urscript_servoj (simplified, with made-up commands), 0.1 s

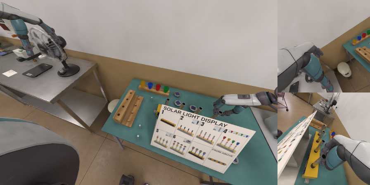R joints 98 74 -93 107 116 -55 -55, 587 -326 199, -2 3 -100, 24 97 2, 6, tips 22 42 153, 35 76 155, 8 61 152. L joints 11 68 55 115 79 -104 7, 441 628 498, 0 0 -100, -100 -1 0, 119, tips 21 14 152, 30 -130 154, 6 -130 154. Torso joints 519. Base. Camera 160 28 689, 62 23 -75, 35 -94 0
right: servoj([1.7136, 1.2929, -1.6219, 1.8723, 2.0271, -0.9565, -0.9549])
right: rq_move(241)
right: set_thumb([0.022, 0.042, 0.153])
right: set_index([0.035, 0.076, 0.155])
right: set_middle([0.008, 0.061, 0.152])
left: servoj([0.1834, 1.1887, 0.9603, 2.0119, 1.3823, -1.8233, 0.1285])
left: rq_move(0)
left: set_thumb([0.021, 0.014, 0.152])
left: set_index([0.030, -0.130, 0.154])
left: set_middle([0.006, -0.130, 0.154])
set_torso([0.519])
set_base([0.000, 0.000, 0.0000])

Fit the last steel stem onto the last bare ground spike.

right: servoj([1.6920, 1.2878, -1.6244, 1.8656, 2.0220, -0.9384, -0.9674])
right: rq_move(255)
right: set_thumb([0.023, 0.045, 0.152])
right: set_index([0.034, 0.073, 0.154])
set_base([0.000, 0.000, 0.0006])
